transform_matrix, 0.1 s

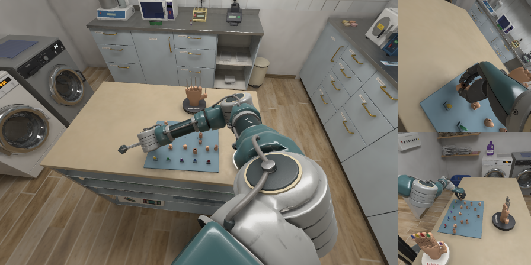R 556 -205 56, 3 -3 -100, 91 -41 3, 10, tips 15 34 124, 24 59 125, 6 58 125, -10 41 57, -22 42 51. Base. Camera 105 -58 717, 41 -44 -80, -73 -68 0
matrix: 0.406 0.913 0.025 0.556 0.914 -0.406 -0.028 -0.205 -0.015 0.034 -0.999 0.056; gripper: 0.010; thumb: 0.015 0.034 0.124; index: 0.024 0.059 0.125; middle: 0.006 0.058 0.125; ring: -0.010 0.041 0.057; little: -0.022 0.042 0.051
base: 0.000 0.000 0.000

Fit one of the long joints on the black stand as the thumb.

matrix: 0.414 0.910 0.024 0.559 0.910 -0.414 -0.027 -0.244 -0.015 0.033 -0.999 0.085; gripper: 0.000; thumb: 0.017 0.042 0.122; index: 0.022 0.054 0.124; middle: 0.006 0.056 0.124; ring: -0.011 0.042 0.056; little: -0.021 0.042 0.052
